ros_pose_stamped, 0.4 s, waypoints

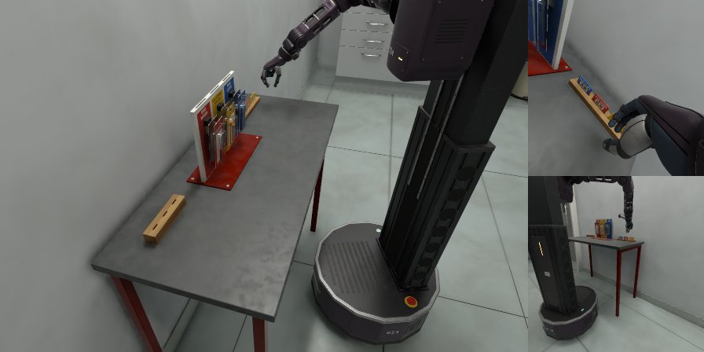R 411 -448 888, 3 9 -100, 99 -12 2, 17, tips 13 24 105, 20 54 105, 5 54 105, -8 33 56, -18 33 50. Base. Camera 534 864 1459, -5 -78 -62, -100 7 -1
pose: {position: {x: 0.4111, y: -0.4482, z: 0.8877}, orientation: {x: -0.748, y: -0.662, z: -0.040, w: 0.024}}
gripper: {position: 0.0174}
thumb: {thumb_x: 0.0128, thumb_y: 0.0243, thumb_z: 0.1047}
index: {index_x: 0.0196, index_y: 0.0542, index_z: 0.1052}
middle: {middle_x: 0.0053, middle_y: 0.0543, middle_z: 0.1048}
ring: {ring_x: -0.0082, ring_y: 0.0334, ring_z: 0.0558}
little: {little_x: -0.0178, little_y: 0.0326, little_z: 0.0500}
base: {forward: 0.0000, left: 0.0000, turn_left: 0.000}

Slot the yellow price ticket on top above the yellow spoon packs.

pose: {position: {x: 0.4879, y: -0.5013, z: 0.8530}, orientation: {x: -0.812, y: -0.552, z: -0.155, w: 0.114}}
gripper: {position: 0.0175}
thumb: {thumb_x: 0.0129, thumb_y: 0.0242, thumb_z: 0.1039}
index: {index_x: 0.0198, index_y: 0.0544, index_z: 0.1051}
middle: {middle_x: 0.0053, middle_y: 0.0545, middle_z: 0.1048}
ring: {ring_x: -0.0082, ring_y: 0.0334, ring_z: 0.0559}
little: {little_x: -0.0176, little_y: 0.0326, little_z: 0.0503}
base: {forward: 0.0001, left: 0.0000, turn_left: 0.000}
